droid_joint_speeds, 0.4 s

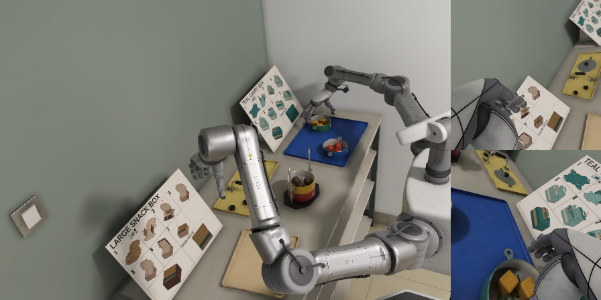R joints 68 83 -70 52 132 -71 -63, 634 -663 866, 0 0 -100, 75 67 0, 104, tips 8 -19 127, 25 122 129, 7 121 130, -11 122 126. L joints 95 76 -37 90 102 -99 14, 603 349 1251, 0 0 -100, -87 50 0, 104, tips 9 10 133, 25 -112 135, 7 -113 135, -11 -113 131. Torso joints 560. Base. Camera 27 1085 1995, 47 -68 -56, -87 -48 -15

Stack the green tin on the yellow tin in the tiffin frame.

[-0.11, -0.01, 0.02, 0.04, 0.02, 0.10, -0.02, 0.00, 0.000, 0.000, 0.000, 0.000, 0.000, 0.000, 0.000, 0.000, 0.000, 0.000, 0.000, 0.000, 0.00, 0.00, 0.00, 0.00, 0.00, 0.00, 0.00, 0.00, 0.000, 0.000, 0.000, 0.000, 0.000, 0.000, 0.000, 0.000, 0.000, 0.000, 0.000, 0.000, 0.000, 0.000, 0.000, 0.000]
